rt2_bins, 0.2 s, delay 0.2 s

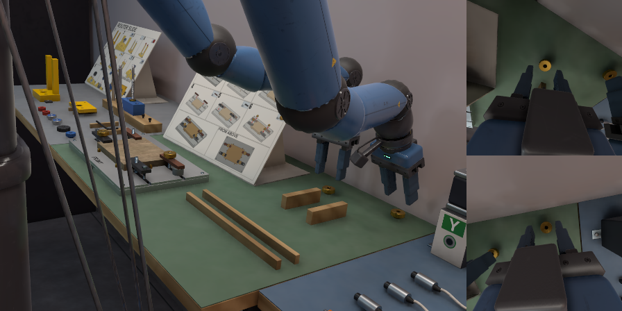R 676 -43 58, 41 0 -91, -1 -100 0, 44. L 629 118 56, 0 0 -100, 26 -96 0, 44. Base. Camera -182 -630 429, 55 77 -31, 83 -56 8

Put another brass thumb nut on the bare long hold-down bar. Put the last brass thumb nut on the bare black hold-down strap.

0 128 128 116 128 128 128 135 128 128 116 128 128 128 135 128 128 128
